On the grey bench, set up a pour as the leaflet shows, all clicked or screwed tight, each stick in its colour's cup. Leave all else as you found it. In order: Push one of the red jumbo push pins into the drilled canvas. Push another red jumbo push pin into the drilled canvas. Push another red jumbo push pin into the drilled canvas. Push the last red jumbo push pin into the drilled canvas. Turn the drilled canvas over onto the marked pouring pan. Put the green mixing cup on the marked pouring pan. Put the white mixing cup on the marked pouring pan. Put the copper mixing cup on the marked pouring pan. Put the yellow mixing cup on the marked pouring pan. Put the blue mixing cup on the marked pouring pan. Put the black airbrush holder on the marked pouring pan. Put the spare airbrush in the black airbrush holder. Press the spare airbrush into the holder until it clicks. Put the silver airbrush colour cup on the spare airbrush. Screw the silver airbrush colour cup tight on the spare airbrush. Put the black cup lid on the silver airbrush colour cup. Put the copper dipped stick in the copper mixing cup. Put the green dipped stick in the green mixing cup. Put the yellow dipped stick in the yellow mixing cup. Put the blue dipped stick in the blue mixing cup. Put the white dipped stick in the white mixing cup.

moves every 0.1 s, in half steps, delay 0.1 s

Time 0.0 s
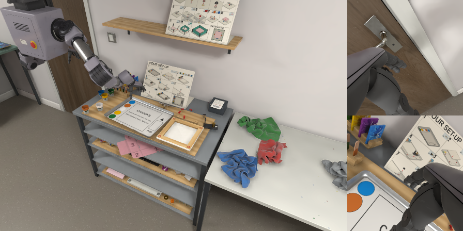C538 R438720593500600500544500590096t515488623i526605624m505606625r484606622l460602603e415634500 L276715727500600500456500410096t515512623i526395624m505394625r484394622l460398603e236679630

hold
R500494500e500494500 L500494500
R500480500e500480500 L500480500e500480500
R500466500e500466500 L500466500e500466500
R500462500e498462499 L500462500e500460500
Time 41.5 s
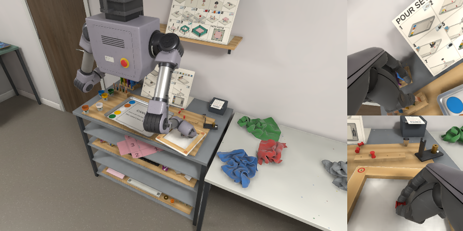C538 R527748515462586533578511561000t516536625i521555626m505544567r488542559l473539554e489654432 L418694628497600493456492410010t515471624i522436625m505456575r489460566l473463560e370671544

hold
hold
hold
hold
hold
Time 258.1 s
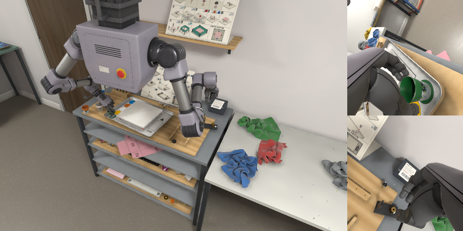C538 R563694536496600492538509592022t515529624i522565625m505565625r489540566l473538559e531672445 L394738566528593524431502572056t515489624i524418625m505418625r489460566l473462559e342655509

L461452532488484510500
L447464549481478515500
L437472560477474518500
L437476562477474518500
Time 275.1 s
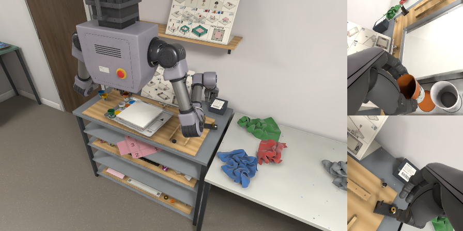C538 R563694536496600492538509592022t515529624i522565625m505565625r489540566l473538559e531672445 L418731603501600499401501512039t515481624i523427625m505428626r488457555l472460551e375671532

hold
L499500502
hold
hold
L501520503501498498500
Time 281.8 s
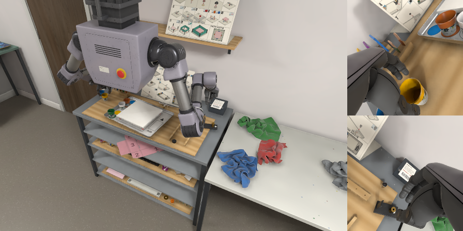C538 R563694536496600492538509592022t515529624i522565625m505565625r489540566l473538559e531672445 L369740623501600500417501445061t515491625i524415626m505415626r489460566l473463559e352657539

L500514500
hold
hold
hold
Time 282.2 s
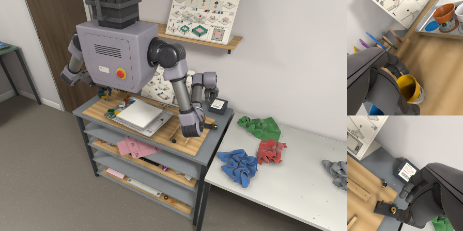C538 R563694536496600492538509592022t515529624i522565625m505565625r489540566l473538559e531672445 L369743623500600501417501445061t515491625i524415626m505415626r489460566l473463559e355658540

hold
Lt500498500i500501500m500502500
Lt500495500i500504500m500505500
hold
Lt500496500i500504500m500506500
Lt500496500i500505500m500506500
Lt500496500i500505500m500506500
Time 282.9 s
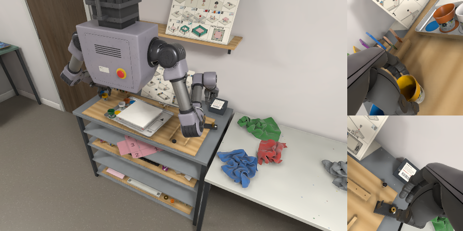C538 R563694536496600492538509592022t515529624i522565625m505565625r489540566l473538559e531672445 L369743623500600501417501445051t515486625i524419626m505421626r489460566l473463559e355658540

Lt500496500i500505500m500506500
Lt500496500i499506500m500506500
Lt499500500i499506500m500503500
Lt500501500i499506500m500500499
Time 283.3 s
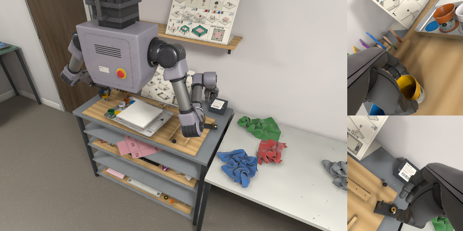C538 R563694536496600492538509592022t515529624i522565625m505565625r489540566l473538559e531672445 L369743623500600501417501445042t515483625i523425626m505427626r489460566l473463559e355658540

Lt500496499i500501499m500503498
Lt501489498i500502499m500505498r500500498l500500498
Lr500500497
Li500504499m500505499l500500497
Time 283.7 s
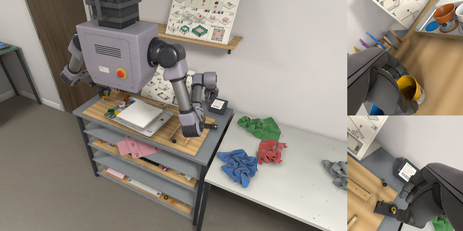C538 R563694536496600492538509592022t515529624i522565625m505565625r489540566l473538559e531672445 L369743623500600501417501445041t515483624i523427625m505428625r489460566l473463559e355658540

Lt501490499i500505499m500506499r500500497
Lt501489498i500506499m500507498r500500497l500500498
Ll500500498
L500498500r500500497l500500498
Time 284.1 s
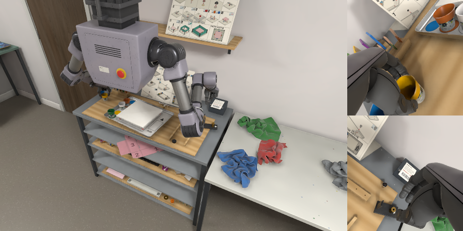C538 R563694536496600492538509592022t515529624i522565625m505565625r489540566l473538559e531672445 L369743623500600501417501445039t515482624i523427625m505428625r489460561l473463556e355658540

L499482502l500500498
L500464500
L502442496500502500500m500506499r500499497l500499498
L508432488500506500500
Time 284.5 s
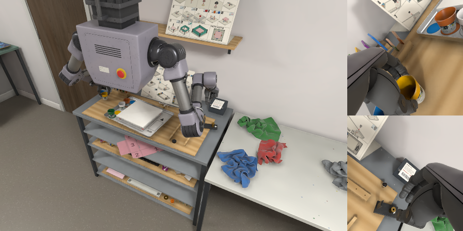C538 R563694536496600492538509592022t515529624i522565625m505565625r489540566l473538559e531672445 L369740623500600501417501445039t515482624i523427625m505429625r489460559l473463554e353657539

L524428467500514500500
L542434445500524500500r500499499l500499499
L556452427500532500500
L561468421501538498500
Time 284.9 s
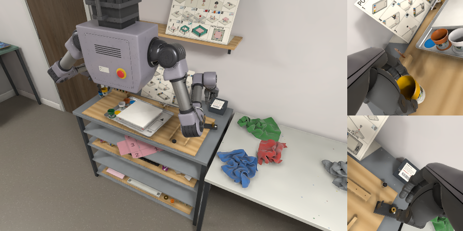C538 R562694536496600492538509592022t515529624i522565625m505565625r489540566l473538559e531671445 L374726617500600501412500453039t515482624i523427625m505429625r488458556l473461552e341649532

L564484416501540498500
L564494416499538497500t500489499m500506498r500499500l500499499
L563506418499538497500
L562516419501538498500
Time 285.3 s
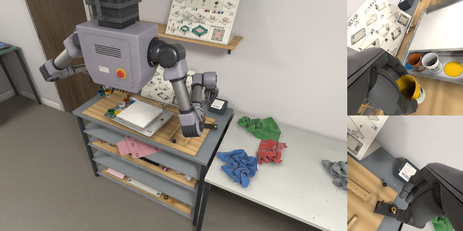C538 R563694536496600492538509592022t515529624i522565625m505565625r489540566l473538559e531672445 L389721598501600502402501480039t515482624i523428625m505429625r488457556l472460551e336646524

L555528429501534498500
L548538437501530498500
L541540447500524500500
L533536458500518500500
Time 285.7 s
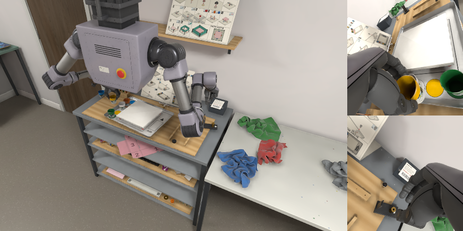C538 R563694536496600492538509592022t515529624i522565625m505565625r489540566l473538559e531672445 L399727584502600503400502504039t515482624i523428625m505429625r488457556l472460551e345657515

L519522476500512500500
hold
hold
hold
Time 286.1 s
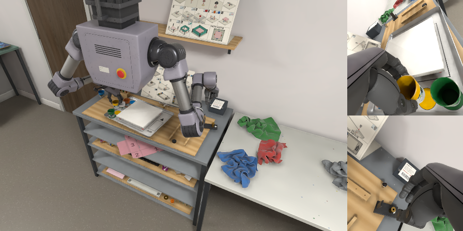C538 R563694536496600492538509592022t515529624i522565625m505565625r489540566l473538559e531672445 L403731580502600503401502511039t515482624i523428625m505429625r488457556l472460551e349660513

hold
Lt502488498i500504499
hold
hold
hold
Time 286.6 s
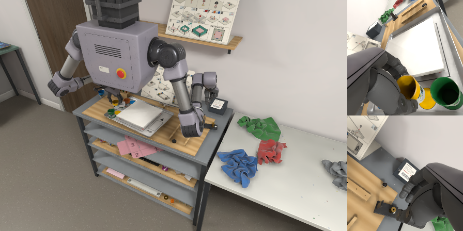C538 R563694536496600492538509592022t515529624i522565625m505565625r489540566l473538559e531672445 L403731580502600503401502511039t516482624i523427625m505429625r488457556l472460551e349660513

L499520497
L499540497502500501500
L500548496
L501540498
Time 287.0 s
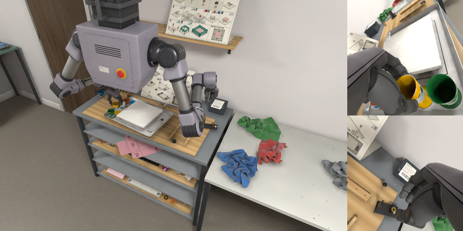C538 R563694536496600492538509592022t515529624i522565625m505565625r489540566l473538559e531672445 L403736579502600503401502511039t516482624i523427625m505429625r488457556l472460551e351662512

L500532500
L500524500
L500512500
Lt500489498
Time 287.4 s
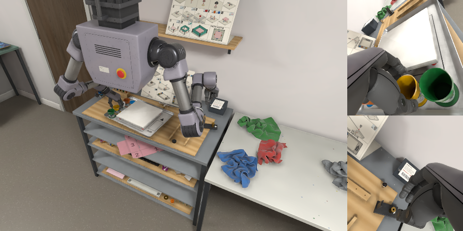C538 R563694536496600492538509592022t515529624i522565625m505565625r489540566l473538559e531672445 L403743579502600503401502511039t516482624i523427625m505429625r488457556l472460551e356665512

hold
hold
Lt500494499i500502500m500503499
Lt501500500i500499500m500501500
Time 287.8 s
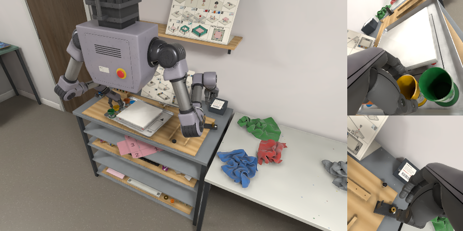C538 R563694536496600492538509592022t515529624i522565625m505565625r489540566l473538559e531672445 L403743579502600503401501511039t516482624i523427625m505429625r488457556l472460551e356665511

Lm500499500
Lt500501500i500499500
Li500499500m500499500
Lt500501500i500499500m500499500
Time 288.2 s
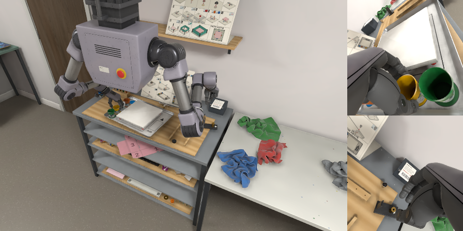C538 R563694536496600492538509592022t515529624i522565625m505565625r489540566l473538559e531672445 L403743579502600503401501511043t516484624i523425625m505427625r488457556l472460551e356665511

Lt500505500i500495500m500495500
Lt500508500i501492500m500490500r500502504l500501504
Lt499505500r500503506
Lt499502500m500495500r500503507l500501505
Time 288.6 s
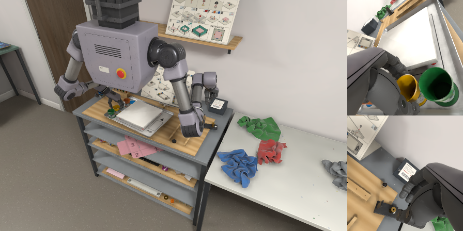C538 R563694536496600492538509592022t515529624i522565625m505565625r489540566l473538559e531672445 L403743579502600503401501511054t516489624i524420625m505420626r488458558l472461553e356665511

Lt499499500r500501506l500501505
Lr500500504
Ll500501503
Lr500500501
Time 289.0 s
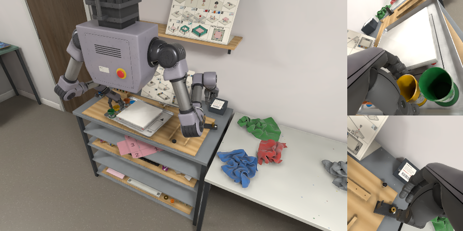C538 R563694536496600492538509592022t515529624i522565625m505565625r489540566l473538559e531672445 L403743579502600503401501511057t515489624i524417625m505417625r489460566l473462559e356665511

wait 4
L499492497
L498474490
L493456492500496500500
L488446501500492500500
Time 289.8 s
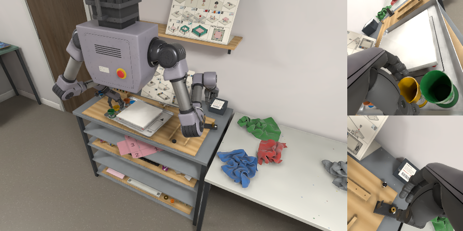C538 R563694536496600492538509592022t515529624i522565625m505565625r489540566l473538559e531672445 L402738578502600504400501510057t515489624i524417625m505417625r489460566l473462559e352662510

L477454522500484500500
L464472547498472499500
L454486564498464499500
L451492569500462500500
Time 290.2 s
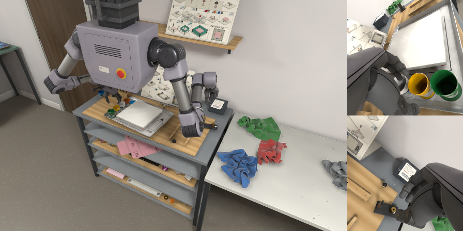C538 R563694536496600492538509592022t515529624i522565625m505565625r489540566l473538559e531671445 L397731584501600503400501496057t515489624i524417625m505417625r489460566l473462559e344656513

L452494567500460500500
L452494567498460499500
L452492567500462500500
L453492566500462500500
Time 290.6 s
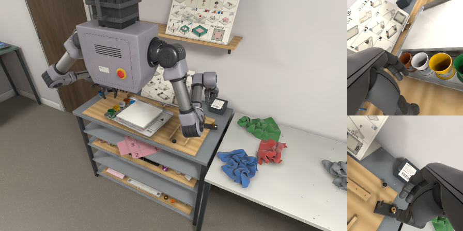C538 R563694536496600492538509592022t515529624i522565625m505565625r489540566l473538559e531672445 L385729600501600502406502465057t515489624i524417625m505417625r489460566l473462559e339650521

L453494566500460500500
L452494567500460500500
L452494567499460502500
L453492566499460502500
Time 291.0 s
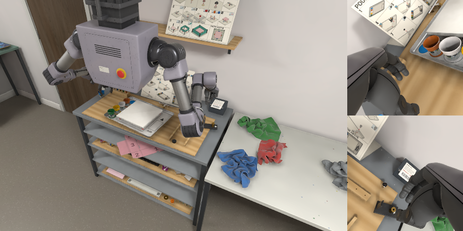C538 R563694536496600492538509592022t515529624i522565625m505565625r489540566l473538559e531672445 L377728612501600502418501443057t515489624i524417625m505417625r489460566l473462559e339649525

L453492566500460500500
L453494566500462500500
L453494566499462502500
L457494561499466502500
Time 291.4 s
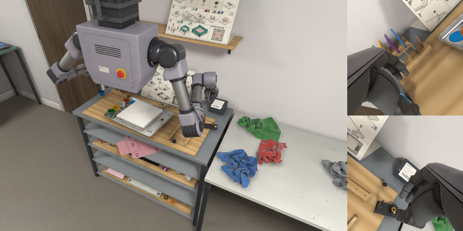C538 R562694536496600492538509592022t515529624i522565625m505565625r489540566l473538559e531672445 L367727625500600501437501423057t515489624i524417625m505417625r489460566l473462559e342650531

L462494552499470502500
L466496548500474500500
L475498535500480500500
hold
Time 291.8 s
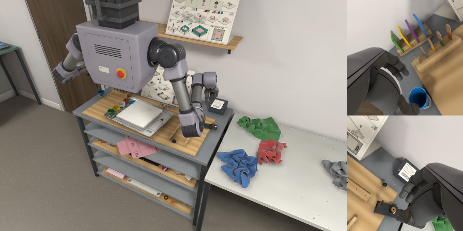C538 R563694536496600492538509592022t515529624i522565625m505565625r489540566l473538559e531672445 L359726636501600500454500411057t515489624i524417625m505417625r489460566l473462559e347652537

L496500503
hold
hold
L502524501t500502500i500498500m500498500
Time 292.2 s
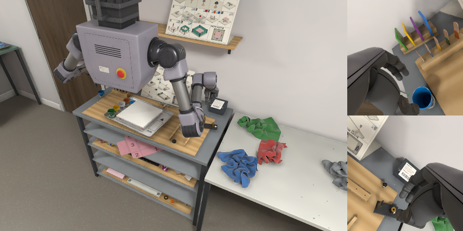C538 R563694536496600492538509592022t515529624i522565625m505565625r489540566l473538559e531672445 L358726637500600500456500410057t515489624i524417625m505417625r489460566l473462559e348653539

L502550501501500503500
L504566500
L502562501
L499554502
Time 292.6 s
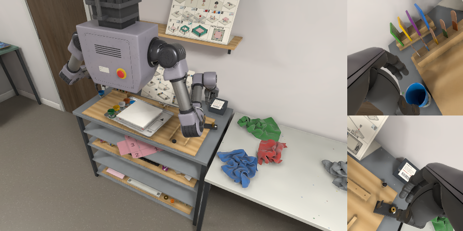C538 R563694536496600492538509592022t515529624i522565625m505565625r489540566l473538559e531672445 L358735637499600500456500410060t515491624i524416625m505415625r489460566l473462559e353657541

L499548502
L500538500
L500526500
L498514499
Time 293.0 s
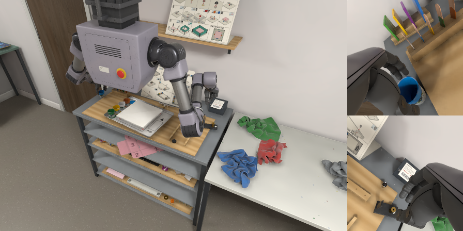C538 R563694536496600492538509592022t515529624i522565625m505565625r489540566l473538559e531672445 L358745637499600500456500410060t515491624i524415625m505415625r489460566l473462559e361659546

hold
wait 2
Lt500498500i500502500m500502500
Lt500494500i499505500m500505500
Lm500505500
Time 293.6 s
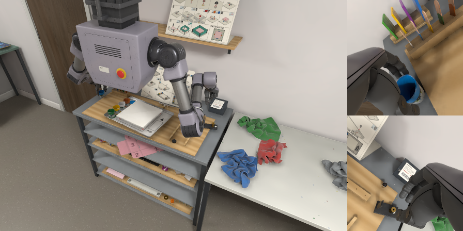C538 R563694536496600492538509592022t515529624i522565625m505565625r489540566l473538559e531672445 L358745637499600500456500410057t515489624i524417625m505417625r489460566l473462559e362659546

Lt500495500i499505500m500505500
Lt500496500i500505500m500505500
Lt500496500i500505500m500505500
Lt500496500i500505500m500505500
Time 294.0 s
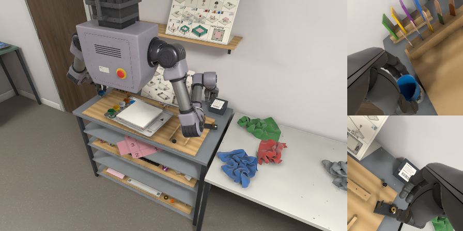C538 R563694536496600492538509592022t515529624i522565625m505565625r489540566l473538559e531672445 L358745637499600500456500410045t515483624i523424625m505424625r489460566l473462559e362659546

Lt500496500i500504500m500505500
Lt500501500i500504500m500501500
Lt500497500i500501500m500501499
Lt501492499i500501500m500503499r500500499l500500499
Lt501487498i500503499m500505498r500500497l500500497
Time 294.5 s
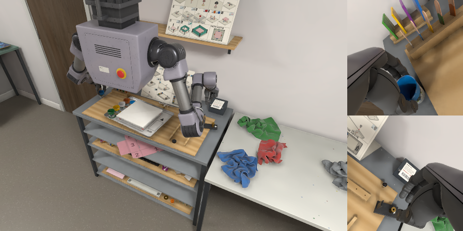C538 R563694536496600492538509592022t515529624i522565625m505565625r489540566l473538559e531672445 L358745637499600500456500410042t515483625i523427625m505426625r489460566l473462559e362659546

Li500504499
Lt501489498i500506499m500507498r500500497
Lr500500497l500500498
Ll500500498
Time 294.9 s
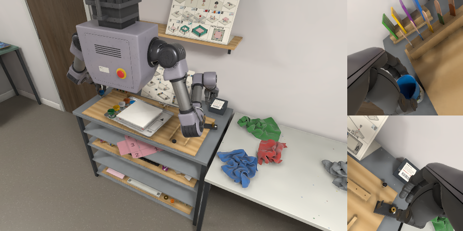C538 R563694536496600492538509592022t515529624i522565625m505565625r489540566l473538559e531672445 L358745637499600500456500410039t515481624i523426625m505426625r489460563l473462556e362659546

Lm500507499r500500497l500500498
L500498500r500499497l500499498
L500482500
L500462500t500489498r500499498l500499498
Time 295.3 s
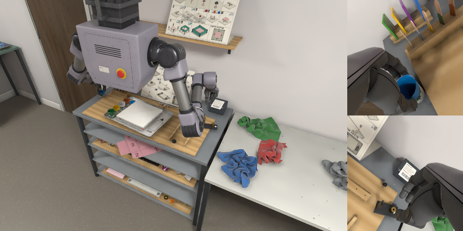C538 R563694536496600492538509592022t515529624i522565625m505565625r489540566l473538559e531672445 L358745637499600500456500410039t515481624i523427625m505427625r489460559l473462554e362659546

L505442498500504500500
L519430494500508500500
L549430485498518499500r500499499l500499499
L574438475498528499500
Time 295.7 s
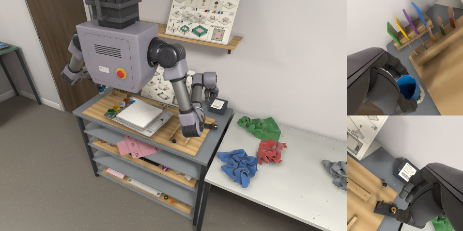C538 R562694536496600492538509592022t515529624i522565625m505565625r489540566l473538559e531672445 L361733637499600500453500412039t515481624i523427625m505427625r488459557l473461552e352656539

L593450469498534499500
L601462466498538499500
L603476466496540498500
L606488465496540498500
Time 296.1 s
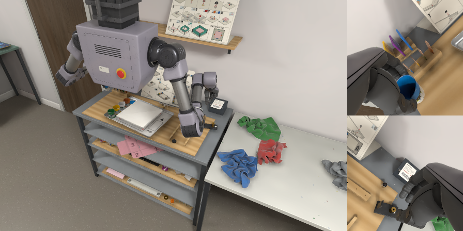C538 R562694536496600492538509592022t515529624i522565625m505565625r489540566l473538559e531672445 L379723630498600500433499426039t515481624i523427625m505427625r488458556l472460551e352658535

L605496467498538499500
L608500466498540499500
L605508467496540498500
L601516466496538498500
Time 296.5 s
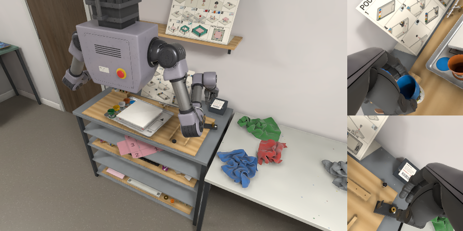C538 R563694536496600492538509592022t515529624i522565625m505565625r489540566l473538559e531672445 L398722624498600499417498444039t515481624i523427625m505427625r488458556l472460551e361664535

L595526468497536501500
L584532473497532501500
L570536478498526499500
L557530482498520499500
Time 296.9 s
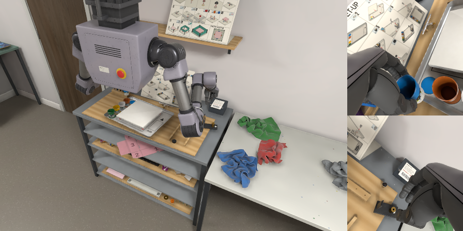C538 R563694536496600492538509592022t515529624i522565625m505565625r489540566l473538559e531672445 L417727618498600498406497467039t515481624i523427625m505427625r488458556l472460551e378671535

L533518488500512500500
hold
hold
hold
